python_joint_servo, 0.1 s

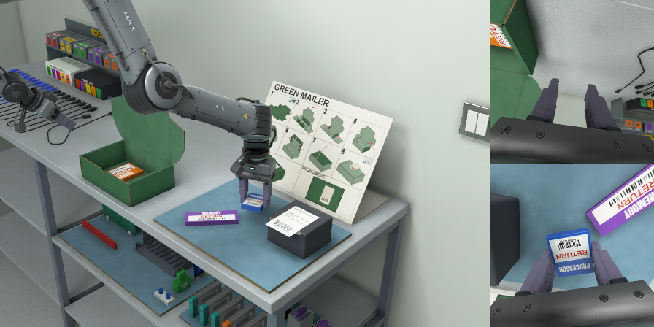R joints 1 23 8 62 -46 -57 20, 364 -444 916, 0 0 -100, -22 98 0, 54. L joints -34 28 -27 104 16 -23 19, 297 215 993, 67 -11 -73, 16 99 -1, 40. Torso joints 766. Base. Camera -709 -1158 1701, 73 51 -47, 57 -82 1
right.servo_j([0.013, 0.410, 0.133, 1.074, -0.800, -0.993, 0.343])
right.gripper.move(0.054)
left.servo_j([-0.586, 0.491, -0.473, 1.822, 0.275, -0.400, 0.339])
left.gripper.move(0.040)
torso.move(0.766)
base.move(0.000, 0.000, 0.000)

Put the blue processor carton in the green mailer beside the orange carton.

right.servo_j([-0.111, 0.340, 0.182, 1.302, -0.860, -1.098, 0.479])
right.gripper.move(0.052)
